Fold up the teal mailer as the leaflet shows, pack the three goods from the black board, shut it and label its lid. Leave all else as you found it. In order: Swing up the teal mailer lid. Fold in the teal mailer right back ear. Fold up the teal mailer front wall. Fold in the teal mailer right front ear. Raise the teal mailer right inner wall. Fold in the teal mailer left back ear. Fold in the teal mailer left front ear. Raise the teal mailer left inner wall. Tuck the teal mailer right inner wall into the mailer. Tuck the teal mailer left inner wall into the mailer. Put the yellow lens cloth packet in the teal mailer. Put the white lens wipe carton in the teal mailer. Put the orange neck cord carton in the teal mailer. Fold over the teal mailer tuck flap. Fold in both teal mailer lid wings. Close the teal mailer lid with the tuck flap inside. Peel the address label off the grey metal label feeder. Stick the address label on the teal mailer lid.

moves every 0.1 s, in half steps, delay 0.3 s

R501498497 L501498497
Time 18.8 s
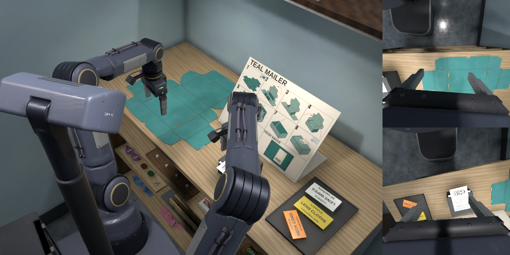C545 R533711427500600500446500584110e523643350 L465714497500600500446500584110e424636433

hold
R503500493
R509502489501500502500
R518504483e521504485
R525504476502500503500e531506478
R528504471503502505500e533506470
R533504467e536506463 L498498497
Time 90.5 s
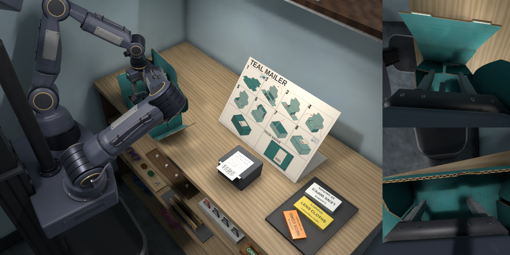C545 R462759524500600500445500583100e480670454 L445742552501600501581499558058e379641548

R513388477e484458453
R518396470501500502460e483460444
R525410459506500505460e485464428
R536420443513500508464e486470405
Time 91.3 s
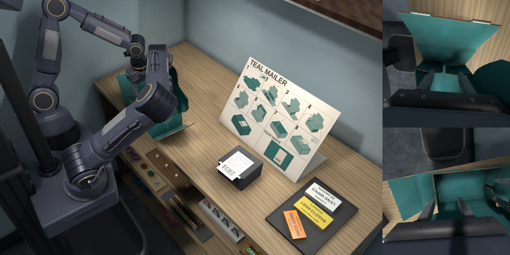C545 R471723511496600507445492583042e473655425 L445742552501600501581499558058e379641548

R561502419541488486500e381446412
R559514423542492491500e397458445
R555538431538500506500e462498456
R552562438535506522500e528542445
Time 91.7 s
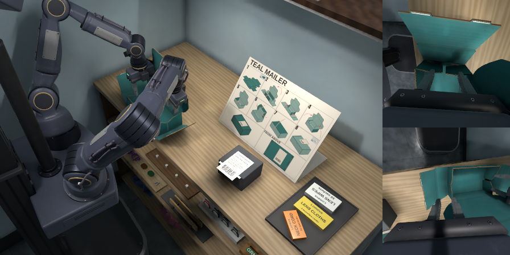C545 R484717492496594533439472574026e454646400 L445742552501600501582499558058e379641548

R546582444533512538500e569582431
R532588459527514540500e575598436
R514592481519510531500
R502578499510506518500
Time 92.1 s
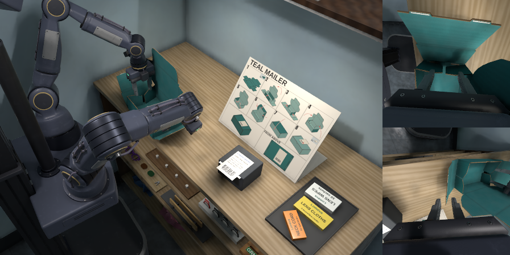C545 R496727478490581558444447563026e456653388 L445742552501600501582499558058e379641548

R495548503
R497520502501502502500
R498504501500500500500
hold
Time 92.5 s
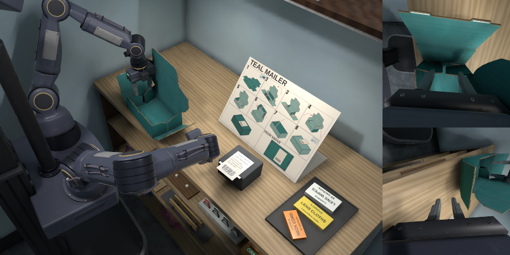C545 R499745474479569569460429559026e466668382 L445742552501600501582499558058e379641548

hold
R498500501
hold
hold
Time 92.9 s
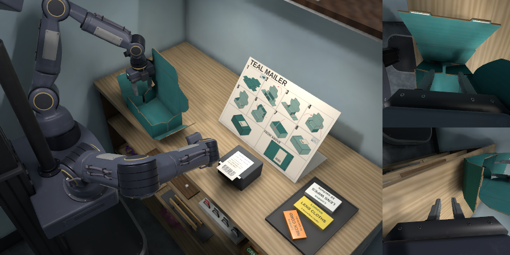C545 R499746474479569569460429559026e467668381 L445742552501600501582499558058e379641548

R499500503
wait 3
Re501506494
Re504524481
Re507540471
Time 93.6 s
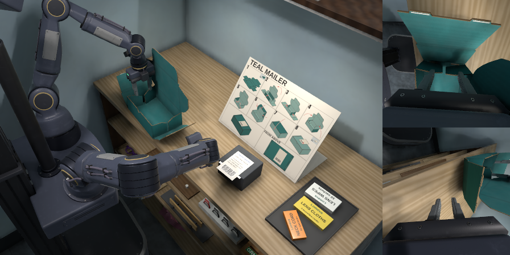C545 R499746474479569569460429559026e467668382 L445742552501600501582499558058e379641548

Re506546469
Re506552469
Re506550474
hold
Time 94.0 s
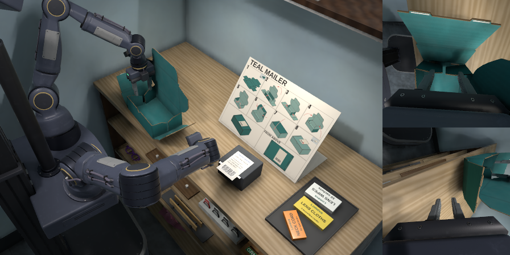C545 R499746474479569569460429559026e468676376 L445742552501600501582499558058e379641548

hold
hold
R480486531504500502515
R461472560506500505530
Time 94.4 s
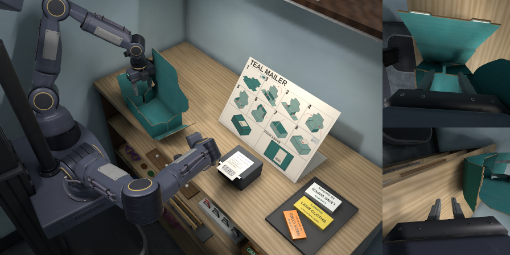C545 R499746474479569569460429559026e469682373 L445742552501600501582499558058e379641548

R453466573507500507500
R454468568509500506540e517498522
R455466565509500506540
R453468566509500506540
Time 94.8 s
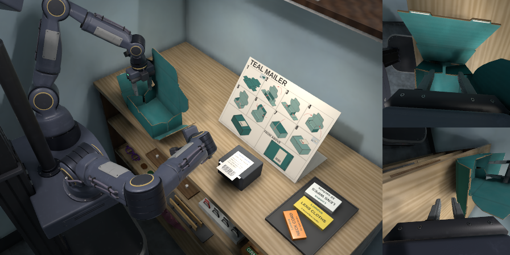C545 R493742485477566572463426556026e471680377 L445742552501600501582499558058e379641548

R457482561512500506540
R461494556513500508533
R464502554512500506500
R465504551510500508500
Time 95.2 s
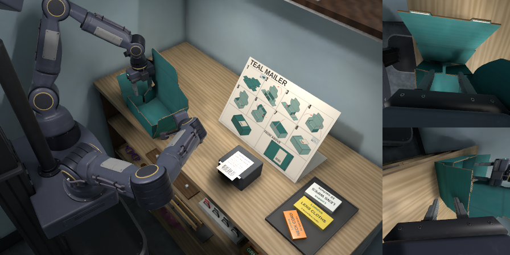C545 R483736499474559576466420550051e475680382 L445742552501600501582499558058e379641548

R473506538
R483508524503500501500
R485510520
R486512519499500498500
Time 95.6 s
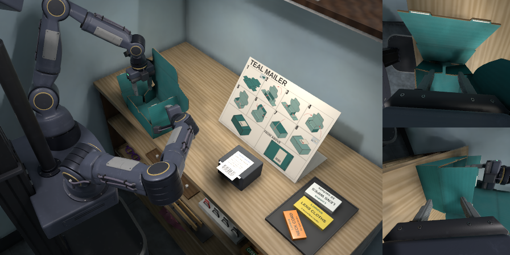C545 R476737509471552580471415545070e481684388 L445742552501600501582499558058e379641548

R489514515486500490497
R491514511472498480495
R491514508465498478500
R491514508465500478500e466408577
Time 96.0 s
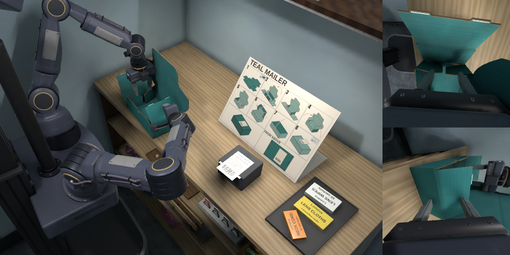C545 R474740512473555579469418547070e482680393 L445742552501600501582499558058e379641548

R491514508467500477497
R495516506467500477493
R497518507473504475494 L497514499
R500518507478506471493 L497512499
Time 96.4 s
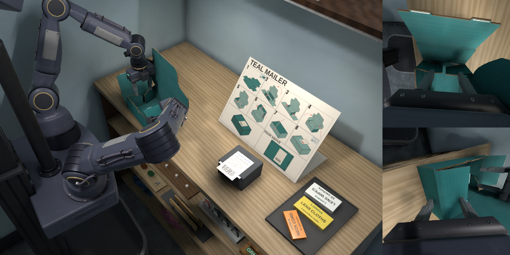C545 R473743513484577561456439566062e475660409 L445742552501600501582499557058e379641548

R502522506480506470500 L497510499
R503522508481506469493
R503522505481506469500 L497510499
R503520505483504468496e464480568
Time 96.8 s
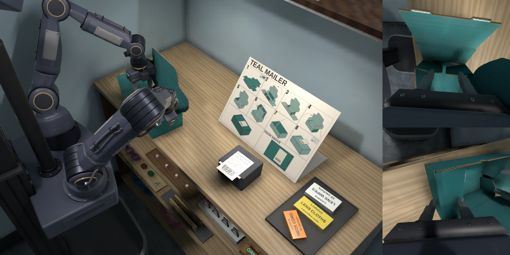C545 R474746514503589545448463577052e465648424 L445742552501600501582499557059e379641548

R508518504489504466500
R508518504495504465495
R509516503498502462500
R509512503500502464493
